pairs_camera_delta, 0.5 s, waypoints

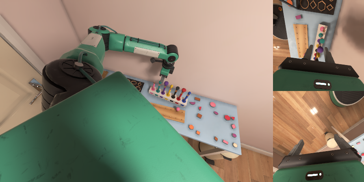R 624 575 351, 0 54 84, -62 -66 43, 110. L 181 -88 806, -2 53 85, 39 -78 49, 40. Base. Head 52 57. Camera 863, 0 -54 -84

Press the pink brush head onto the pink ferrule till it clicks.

R: position x=+0 y=+0 z=+0 | L: position x=+82 y=+92 z=-13 rotation rx=-0.3 ry=-2.5 rz=-4.8 | base forward=+0 left=-1 turn_left=+0.0
